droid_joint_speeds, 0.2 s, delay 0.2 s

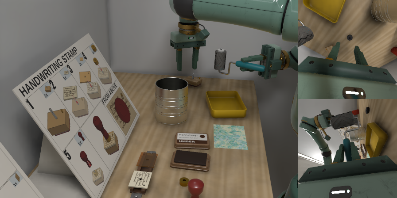R joints -25 18 -5 134 100 -41 -154, 347 -100 945, 64 77 0, 1 0 -100, 21. L joints 101 4 -105 72 125 -91 55, 520 -14 932, 1 0 -100, 64 77 0, 45. Torso joints 314. Base. Camera -19 1025 1361, 50 -75 -43, -83 -55 -1

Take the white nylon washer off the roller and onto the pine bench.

[0.00, 0.00, 0.00, 0.00, 0.01, 0.00, 0.00, 1.00, 0.16, -0.03, 0.19, 0.09, 0.19, -0.28, -0.41, 0.59, 0.000, 0.000, 0.000, 0.00]
